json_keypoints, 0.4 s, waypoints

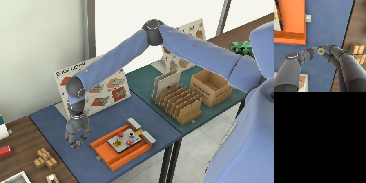R 803 70 65, 1 0 -100, 31 95 0, 13, tips 0 -19 176, 15 15 178, -15 18 178. Base. Camera 73 862 1283, 37 -68 -64, -85 -52 7
{"arm": {"points": [801.5, 70.6, 185.2, 797.8, 54.6, 65.2, 807.9, 85.7, 65.2], "thumb": [0.0, -18.8, 176.4], "index": [15.2, 15.3, 178.0], "middle": [-15.2, 17.6, 178.1]}, "base": [0.0, 0.0, 0.000]}

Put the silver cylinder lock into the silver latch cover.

{"arm": {"points": [757.4, 30.5, 227.8, 774.6, 27.2, 108.6, 776.7, 47.0, 110.1], "thumb": [0.0, -9.8, 173.4], "index": [15.2, 8.3, 175.0], "middle": [-15.2, 9.6, 175.1]}, "base": [0.0, 0.0, 0.001]}
